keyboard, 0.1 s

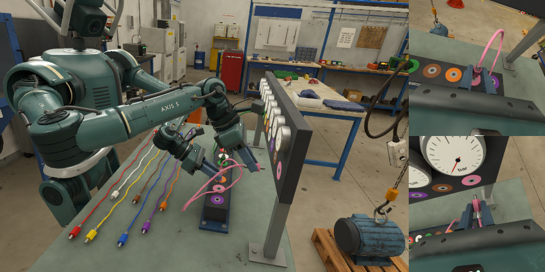R 141 303 501, 58 81 -9, -16 1 -99, 19. L 74 436 642, 85 51 -13, -15 -1 -99, 19. Base. Camera 562, 3 42 91, 100 -7 0

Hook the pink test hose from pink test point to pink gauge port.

R> x19 L> x19
